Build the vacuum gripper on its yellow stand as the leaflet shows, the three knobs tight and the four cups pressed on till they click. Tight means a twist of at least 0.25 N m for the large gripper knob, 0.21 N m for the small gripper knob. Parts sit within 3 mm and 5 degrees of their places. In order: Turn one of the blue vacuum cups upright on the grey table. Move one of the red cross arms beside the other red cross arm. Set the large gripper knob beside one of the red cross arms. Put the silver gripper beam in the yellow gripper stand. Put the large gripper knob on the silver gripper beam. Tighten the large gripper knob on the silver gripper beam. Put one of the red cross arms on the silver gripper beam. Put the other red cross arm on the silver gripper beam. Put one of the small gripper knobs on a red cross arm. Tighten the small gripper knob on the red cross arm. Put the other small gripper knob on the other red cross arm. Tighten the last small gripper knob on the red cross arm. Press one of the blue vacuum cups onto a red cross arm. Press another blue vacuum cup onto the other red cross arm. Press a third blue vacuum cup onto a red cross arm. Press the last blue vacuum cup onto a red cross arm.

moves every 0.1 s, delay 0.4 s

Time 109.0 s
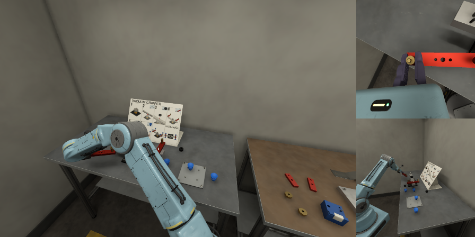C530 R373639398472565571593501536014e457572341

R510469503506472501500
R515469505503473498500
R518477507500477496500
R519482507497481494500
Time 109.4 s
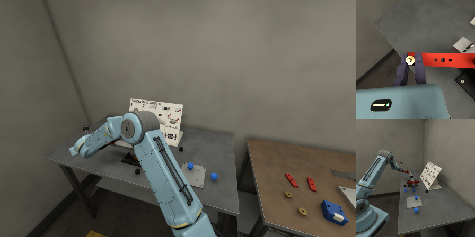C530 R373627398444551565575497566014e468562341

R522489508496483492500e505490491
R526498507494484489500e504498500
R530512511492486485500e502505508
R523522508493489486500
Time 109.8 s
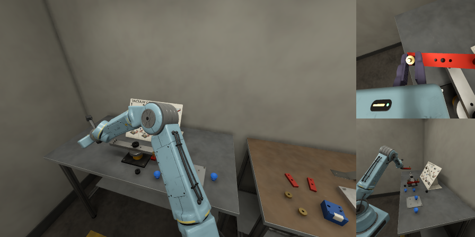C530 R379616399424550541544492590014e483557344

R515529505495493489500
R507527503497496494500
R503520501
R501512500
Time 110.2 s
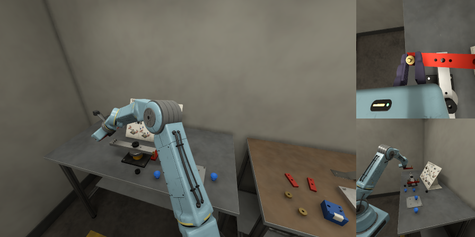C530 R390616402426565517519496598014e485555343

R500506500
hold
R500500500
hold
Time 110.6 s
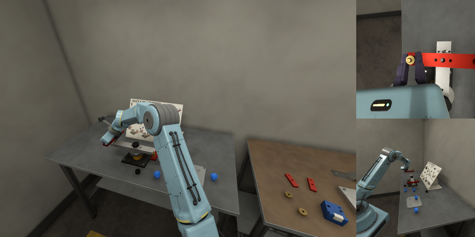C530 R394627403432573508512500599014e483560347

hold
hold
R499499502
R497500505501499500500
R495501509
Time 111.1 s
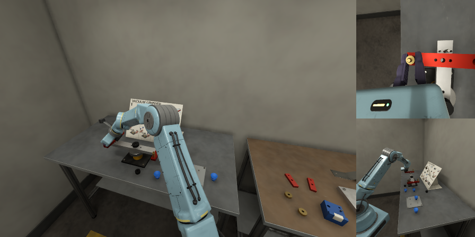C530 R394629403432573508512500599014e483561348

R493502512501499501500
R494502510501499501500
R496503508
R498503505
R500505502500499500500
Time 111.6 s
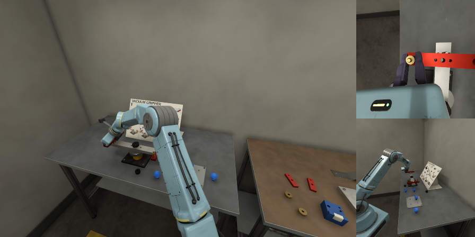C530 R393629405432573508511500599014e482563349

R500506500
R500507500
R500507499
R501506500
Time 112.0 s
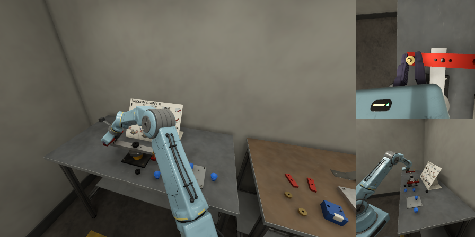C530 R391631409431572508510499599014e480566351

R501505500
R500503500
hold
R500500500
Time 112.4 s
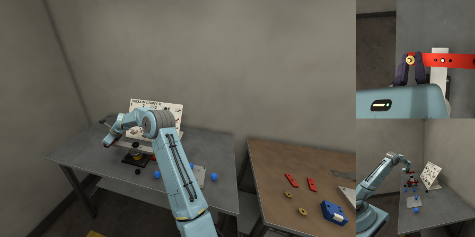C530 R391634409431572507510500600014e480568352

hold
hold
hold
R500500500
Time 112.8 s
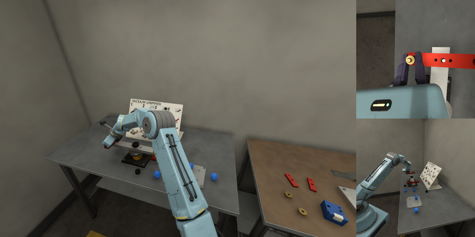C530 R391636409431572507510500600014e480569353

R500502500
R500504500
R500506500
R500505500
R500503500
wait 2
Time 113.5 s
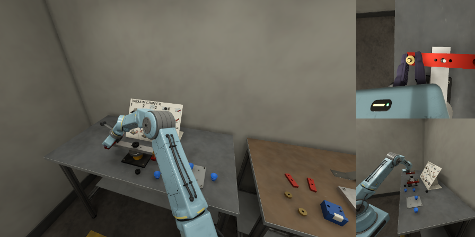C530 R391637409431572507510500600014e480569353

R500502499500500500515
hold
hold
R500502500
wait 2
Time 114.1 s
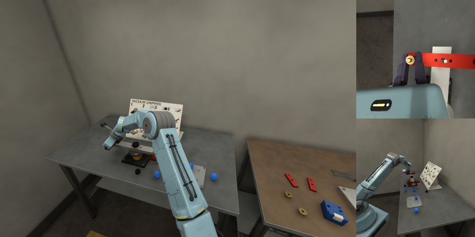C530 R390638409431572507509499600014e480570354

hold
hold
hold
hold
hold
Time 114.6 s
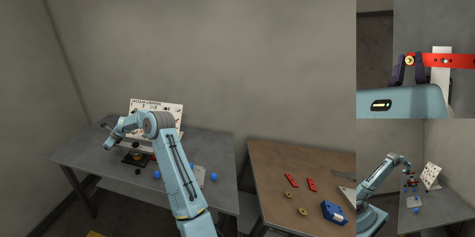C530 R391639409431572507509499600027e480570354

hold
R500499501
R500496502
R501488503
R503480503502498499500
R508472503505494497500
R515468503509489495519
R526469504513484493500
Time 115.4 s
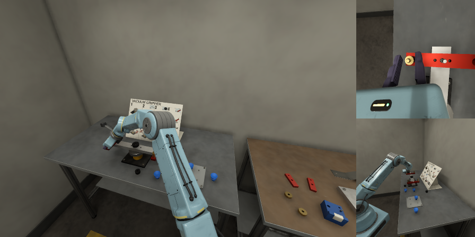C530 R391638410431572507510499600029e480570354

R536474505516479491500
R543481505517477490500e525486497
R547486505517476490500
R550491506516475490500
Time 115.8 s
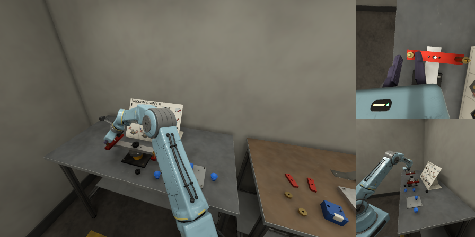C530 R394627411434575507500492600029e481565351

R551495506515474490500
R551498506514474490500
R550500505513473490500
R551503505512472490500
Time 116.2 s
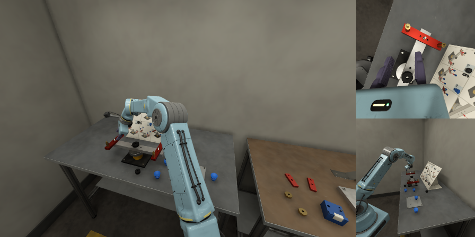C530 R412618413443582506466470589048e491558348

R551505506512472490500
R551508506511472490500
R550509505510472491500
R550511506509472491500e525502503
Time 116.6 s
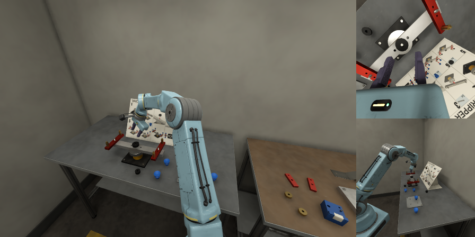C530 R434616415454589505430461560048e502554347

R549514505508472491500
R547517505507472491500
R546520505506470491500
R544524505505470491500
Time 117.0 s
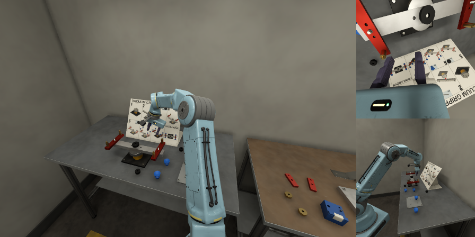C530 R456619417466594503408466519048e512553347

R540527504504471491500
R536532503504471491500
R532537503503471491500
R524537502502473492500
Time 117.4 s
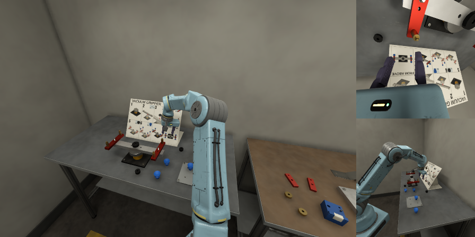C530 R478626420478598502406480473048e522555348

R517535502501476493500e508516512
R511527501500482495500
R506518501500488497500
R501508500
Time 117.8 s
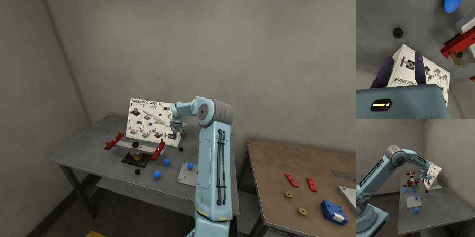C530 R494640421492600500425494434048e528560352

hold
R500500500500500500500
hold
R500500500
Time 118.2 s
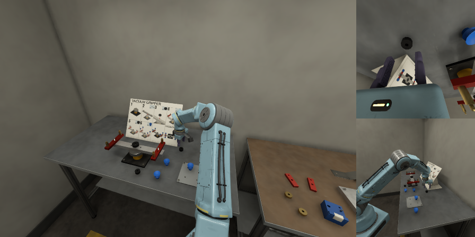C530 R499652422499600500446499416048e531565356

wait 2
R500503501500504500500
R499507501500509500500
R499513502500514500500
R500517502500516499500
R500520502500513499500
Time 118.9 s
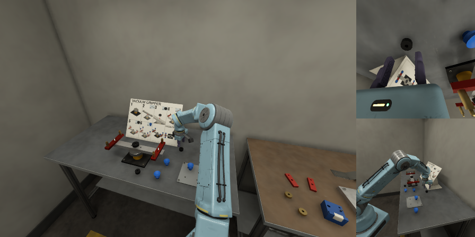C530 R499653422500600500447500415048e530565357

R500520502500508500500
R502518502
R503512502
R502507502
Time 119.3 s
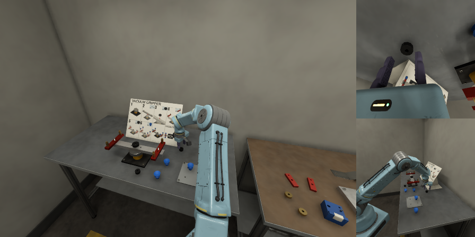C530 R499658423500600500432500426048e529568359

R501503502
R501501501
hold
R500500500500500500460
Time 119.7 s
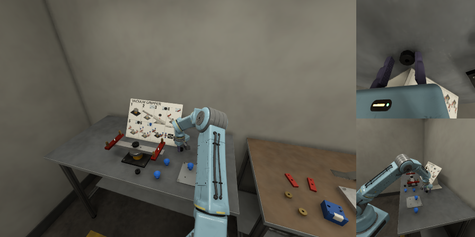C530 R500665424500600500427500431048e528571361

R500500500500500500460
R500500500500500500460
R500500500500500500467
hold
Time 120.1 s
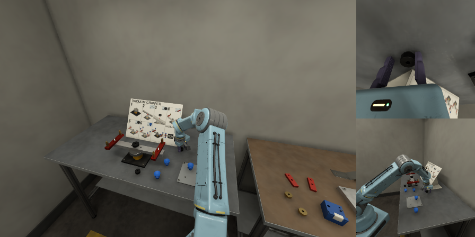C530 R500666424500600500427500431048e528572362

hold
hold
hold
R500497500
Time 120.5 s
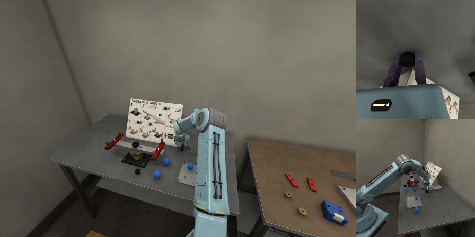C530 R500666424500600500427500431028e528572362

R500492500
R500484500
R500476500500499500500
R499468500500493500500
R498463499500486500500
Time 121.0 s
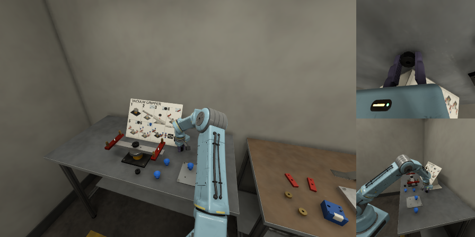C530 R500666424500600500427500431028e528572362

R496462496500476500500e505486488
R493460494500467500500
R490462492500462501500
R486464489500458501500
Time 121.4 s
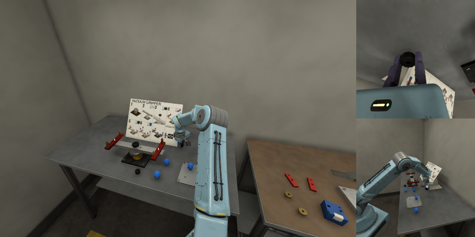C530 R500656424500600500431500428028e528567358

R483467485500457500500
R480472482499457500500
R477478479499457500500e501490490
R475483477500457501500
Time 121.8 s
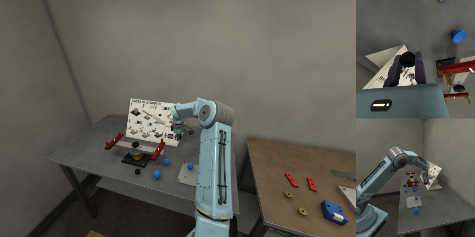C530 R497639421500600500470500405028e530560352

R473492475500457501500
R471500475500457500500
R474509478499460500500
R480516482499466501500
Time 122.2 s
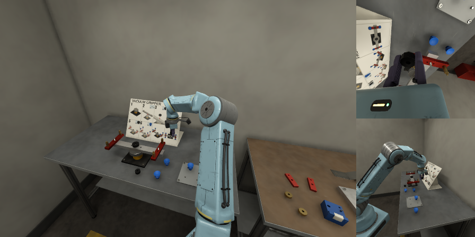C530 R488626414500600500535500406028e529555347

R486518487500474501500e503508507
R492515493500483500500
R497511497500492500500
R499507499
